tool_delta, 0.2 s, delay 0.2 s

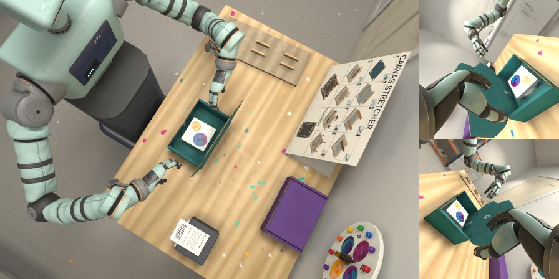R -121 869 59, 41 91 4, 60 -31 74, 50, tips 13 8 104, 18 71 105, 3 71 105. L 35 879 309, 12 94 -31, 39 25 89, 64, tips 13 1 105, 17 -76 106, 3 -75 105. Base. Camera 1902, 1 98 19, 100 -1 0

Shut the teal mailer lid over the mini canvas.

R473526524491511470501t500500500i500500500m500500500 L453529498518505533487t500491500i500506500m500504500 B500500500
